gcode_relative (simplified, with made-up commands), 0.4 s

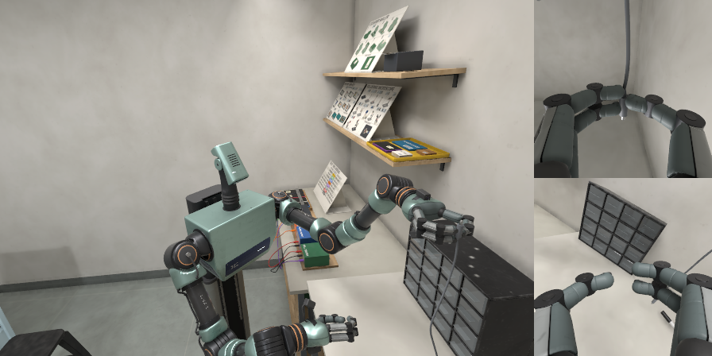R 576 -33 1158, 35 92 -18, 86 -24 46, 20, tips 0 -19 130, 12 18 130, -12 18 130. L 772 19 1477, 78 -62 -2, 62 78 1, 3, tips 0 12 130, 12 -7 130, -12 -9 131. Base. Camera 856 -550 1800, -68 64 -35, 70 71 -8

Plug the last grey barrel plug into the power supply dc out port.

T1 G91 G1 X3.4 Y1.1 Z2.0 A0.7 B0.4 C-0.7 S20.2
T2 G91 G1 X4.6 Y-20.3 Z7.3 A-0.6 B-0.5 C-3.8 S0.0
